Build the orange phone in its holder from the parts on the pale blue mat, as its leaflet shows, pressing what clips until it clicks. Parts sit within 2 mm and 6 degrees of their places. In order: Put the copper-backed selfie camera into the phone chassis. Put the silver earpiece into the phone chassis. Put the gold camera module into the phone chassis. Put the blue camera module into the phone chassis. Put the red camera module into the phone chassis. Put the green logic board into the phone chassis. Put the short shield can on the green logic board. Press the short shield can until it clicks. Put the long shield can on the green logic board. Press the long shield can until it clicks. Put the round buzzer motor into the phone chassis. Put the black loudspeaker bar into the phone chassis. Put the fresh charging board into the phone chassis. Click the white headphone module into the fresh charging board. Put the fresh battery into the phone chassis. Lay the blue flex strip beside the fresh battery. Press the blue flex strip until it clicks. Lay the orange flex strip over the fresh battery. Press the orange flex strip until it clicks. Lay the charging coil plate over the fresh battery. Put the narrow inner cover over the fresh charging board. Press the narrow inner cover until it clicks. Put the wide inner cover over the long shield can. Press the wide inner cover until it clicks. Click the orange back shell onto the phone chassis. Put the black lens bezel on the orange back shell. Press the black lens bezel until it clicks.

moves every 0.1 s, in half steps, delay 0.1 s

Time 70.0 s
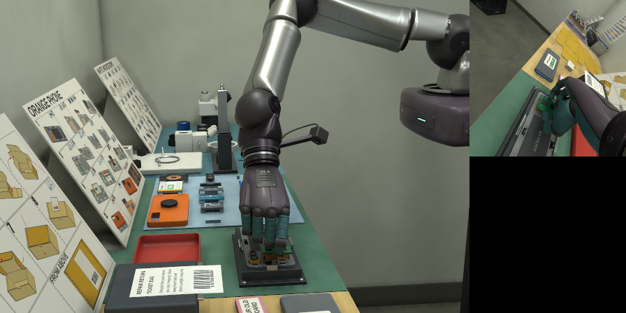C515 R517591451500600500506500400016t517525607i517567609m507544568r490541561l478540555e534495552

hold
hold
R503498503
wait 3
R501500504
R501502504500502500500
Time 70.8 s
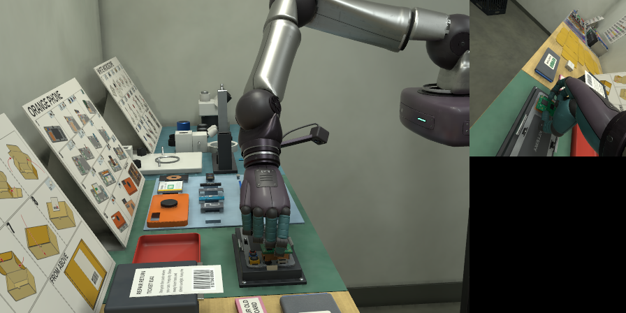C515 R517591451500600500506500400016t517525607i517567608m507544568r490541561l478540555e534495552

R502504506497504499500
R504506505497504499500
R504506505
R503506503
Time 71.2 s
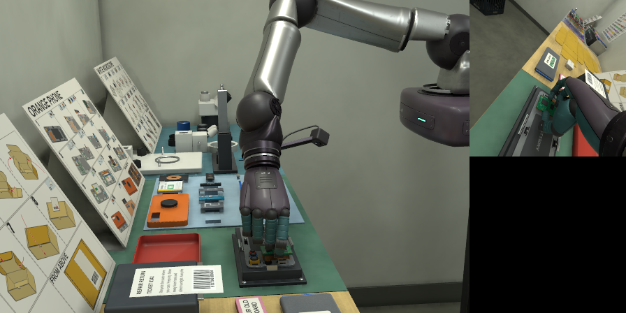C515 R517592451500600499505499400016t517525607i517567608m507544568r490541561l478540555e534496552

hold
R503504501
hold
hold
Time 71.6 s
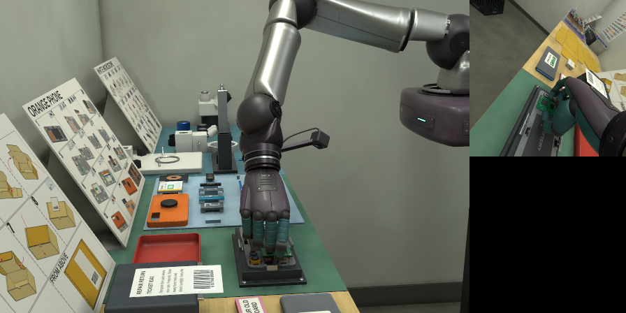C515 R517593451500600499504499400016t517525607i517567608m507544568r490541561l478540555e534496552

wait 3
Rt500501499i500498499
Rt500501500i500499500
Rt500498500i500502500
Rt500497500i500503500
hold
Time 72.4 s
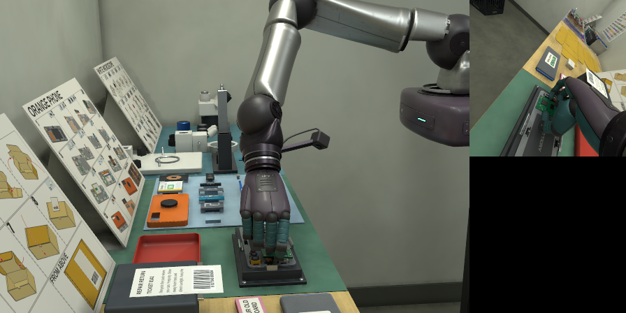C515 R517593451500600499504499400017t517524607i517568608m507544568r490541561l478540555e534496552

Rt500499500m500500503r500500502l500500502
hold
R501496502t500501500
R501490502l500499501
